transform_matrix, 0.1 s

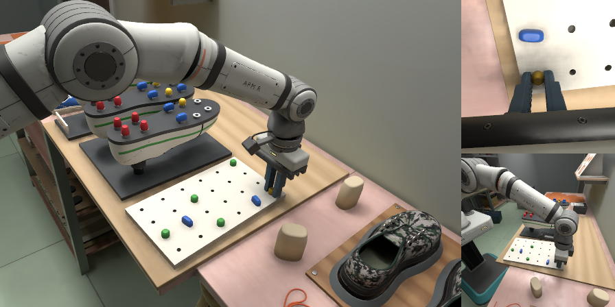R 768 106 39, -1 0 -100, -29 96 0, 15. Camera 407 -384 558, 36 72 -59, 92 -39 9
matrix: -0.958 -0.286 -0.005 0.768 -0.286 0.958 -0.005 0.106 0.006 -0.003 -1.000 0.039; gripper: 0.015

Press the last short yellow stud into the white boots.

matrix: -0.958 -0.286 -0.004 0.768 -0.286 0.958 -0.005 0.105 0.005 -0.003 -1.000 0.043; gripper: 0.000
